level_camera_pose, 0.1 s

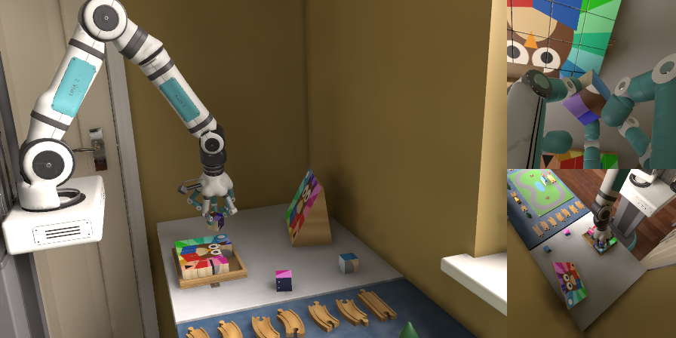R -144 508 1337, -6 97 23, 42 -19 89, 37, tips 0 -31 147, 26 -8 108, 13 20 146, -13 20 147, -25 -8 108. Base. Camera 631, -2 27 96, 100 6 0
R464627584494597523542481589037t500500500i500500500m500500500r500500500l500500500 B500500500

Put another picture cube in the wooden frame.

R467627578493596528518473595022t500513494m499491496r502490496
